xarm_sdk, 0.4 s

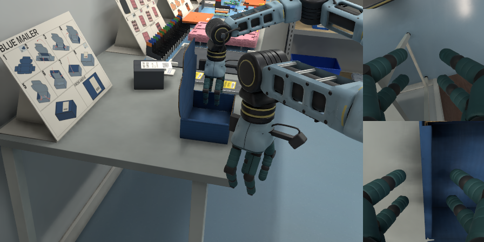R 561 -301 49, 0 -5 -100, -1 100 -5, 50, tips 19 -28 131, 19 38 132, -19 38 132, -19 -27 131. L 405 259 141, -1 -1 -100, 34 94 -1, 36, tips 19 26 131, 19 -26 131, -19 -27 131, -19 26 131. Base. Camera 401 902 592, 19 -86 -47, -97 -24 4
right.set_servo_cartesian([561.2, -300.7, 49.4, -177.0, -0.1, -179.4])
right.set_gripper_position(379)
right.move_thumb(18.9, -27.6, 130.8)
right.move_index(18.6, 38.4, 132.0)
right.move_middle(-18.6, 37.8, 132.1)
right.move_ring(-18.6, -27.4, 131.2)
left.set_servo_cartesian([404.6, 259.2, 140.5, -179.4, -0.2, 160.1])
left.set_gripper_position(272)
left.move_thumb(18.9, 25.7, 131.0)
left.move_index(18.6, -26.2, 131.0)
left.move_middle(-18.6, -26.5, 131.4)
left.move_ring(-18.6, 25.9, 131.3)
base.move(0.0, 0.0, 0.0)

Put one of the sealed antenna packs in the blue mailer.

right.set_servo_cartesian([497.4, -341.6, 110.0, -179.9, -0.2, -160.9])
right.set_gripper_position(850)
right.move_thumb(19.0, -64.7, 131.1)
right.move_index(18.6, 66.1, 131.3)
right.move_middle(-18.6, 65.8, 131.4)
right.move_ring(-18.6, -65.0, 131.1)
left.set_servo_cartesian([402.5, 258.5, 141.6, -179.4, 0.0, 160.1])
left.set_gripper_position(273)
left.move_thumb(18.9, 25.0, 130.5)
left.move_index(18.6, -26.1, 131.0)
left.move_middle(-18.6, -27.0, 131.3)
base.move(-0.1, 0.0, 0.0)
